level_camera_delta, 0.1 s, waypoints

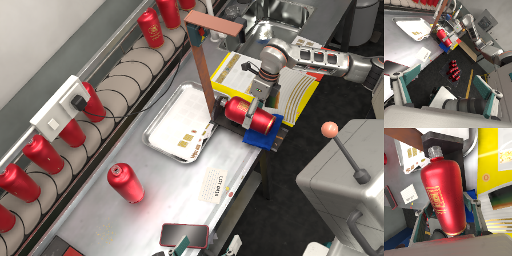R -17 1185 801, -36 90 -25, 43 40 80, 82. L -144 988 315, 37 48 80, 90 -40 -18, 144. Camera 1250, -16 82 54, 98 19 0

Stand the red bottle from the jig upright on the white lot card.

R520460508502500501484 L500500500
